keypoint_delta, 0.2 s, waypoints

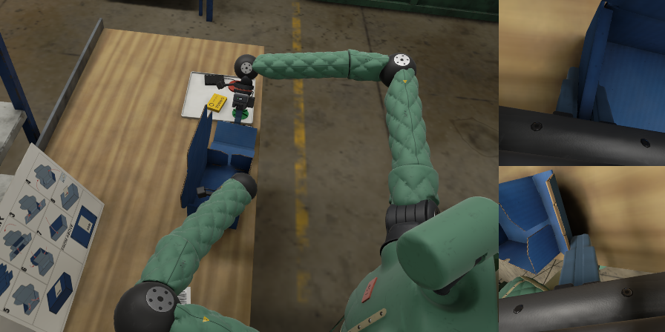R 59 1087 1087, -10 82 -56, 14 57 81, 0. L -28 1136 733, -46 88 8, 19 1 98, 9. Base. Camera 2019, 7 76 64, 100 -10 0

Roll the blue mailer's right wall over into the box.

R496474477499497495501502502 L501508501495496496496496505 B500500500
